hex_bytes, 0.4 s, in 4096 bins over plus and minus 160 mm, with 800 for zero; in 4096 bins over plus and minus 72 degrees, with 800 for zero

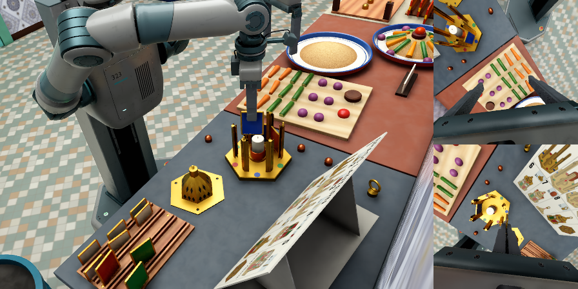R 43 567 731, 0 100 0, -9 0 -100, 3. L 156 553 1078, 0 100 0, -48 0 88, 128. Base. Camera 794, -5 67 74, 100 8 0

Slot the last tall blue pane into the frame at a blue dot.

83D7BA84B800800800FFF8037FE7FF800800800000800800800
